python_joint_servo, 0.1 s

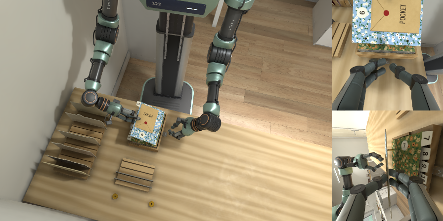R joints 5 11 72 77 -83 80, 451 -111 127, 8 90 -42, -5 -42 -91, 0, tips 0 -8 144, 12 8 146, -12 8 146. L joints 11 -4 74 34 -89 -7, 462 67 86, -6 -61 -79, -100 10 0, 7, tips 0 12 145, 12 -11 147, -12 -11 146. Torso joints 887. Base. Camera 913 40 1245, -43 -2 -90, -14 99 5
right.servo_j([0.092, 0.189, 1.251, 1.342, -1.450, 1.388])
right.gripper.move(0.000)
right.move_thumb(0.000, -0.008, 0.144)
right.move_index(0.012, 0.008, 0.146)
right.move_middle(-0.012, 0.008, 0.146)
left.servo_j([0.200, -0.062, 1.286, 0.599, -1.554, -0.115])
left.gripper.move(0.007)
left.move_thumb(0.000, 0.012, 0.145)
left.move_index(0.012, -0.011, 0.147)
left.move_middle(-0.012, -0.011, 0.146)
torso.move(0.887)
base.move(0.000, 0.000, 0.000)

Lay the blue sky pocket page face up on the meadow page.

right.servo_j([0.100, 0.179, 1.223, 1.326, -1.443, 1.372])
right.move_thumb(0.000, 0.012, 0.133)
right.move_index(0.012, -0.011, 0.136)
right.move_middle(-0.012, -0.009, 0.137)
